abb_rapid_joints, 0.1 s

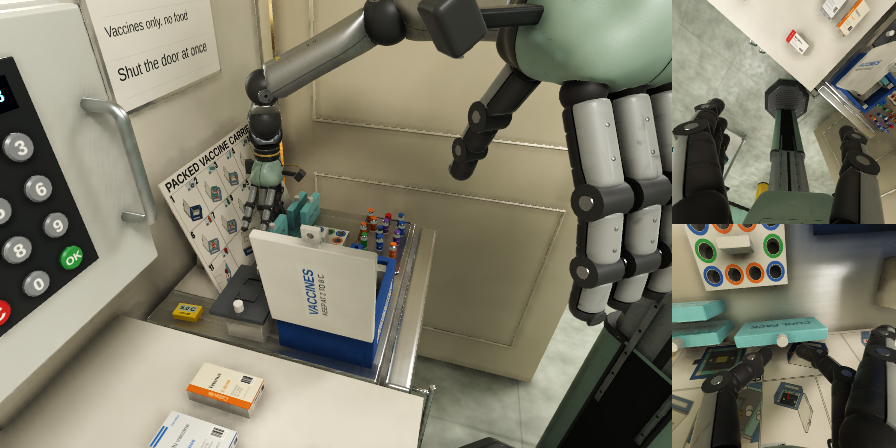R joints 81 66 -115 59 -57 17 33, 487 -621 119, 3 7 -100, 57 82 7, 26, tips 0 -22 145, 23 98 133, 0 21 147, -23 98 133. L joints 133 23 -96 115 -84 40 -88, 407 60 526, 0 0 -100, 0 -100 0, 126, tips 0 76 145, 23 -74 147, 0 -74 147, -23 -74 147. Torso joints 935. Base. Camera 595 230 665, -26 -78 -57, -95 31 1
T_ROB_R: MoveAbsJ [81.5,65.9,-115.1,58.8,-57.4,16.9,32.6], vmax, fine, tool0;
T_ROB_R: g_MoveTo 25.6;
T_ROB_R: Set_thumb [0.0,-22.4,144.5];
T_ROB_R: Set_index [23.0,98.0,133.2];
T_ROB_R: Set_middle [0.0,21.0,146.5];
T_ROB_R: Set_ring [-23.0,98.0,133.2];
T_ROB_L: MoveAbsJ [132.7,23.3,-95.5,114.6,-83.9,40.3,-88.4], vmax, fine, tool0;
T_ROB_L: g_MoveTo 126.1;
T_ROB_L: Set_thumb [0.0,75.7,144.9];
T_ROB_L: Set_index [23.0,-74.1,146.5];
T_ROB_L: Set_middle [0.0,-74.1,146.5];
T_ROB_L: Set_ring [-23.0,-74.1,146.5];
Set_torso [934.7];
Set_base [0.0,0.0,0.0];

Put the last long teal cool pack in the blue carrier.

T_ROB_R: MoveAbsJ [81.0,65.9,-115.0,59.1,-56.7,16.4,32.9], vmax, fine, tool0;
T_ROB_R: g_MoveTo 25.8;
T_ROB_R: Set_thumb [0.0,-22.5,144.5];
T_ROB_R: Set_index [23.0,100.2,131.1];
T_ROB_R: Set_middle [0.0,21.1,146.5];
T_ROB_R: Set_ring [-23.0,101.6,129.5];
T_ROB_L: MoveAbsJ [132.7,23.4,-95.5,114.7,-83.9,40.4,-88.3], vmax, fine, tool0;
Set_base [0.1,0.1,0.0];
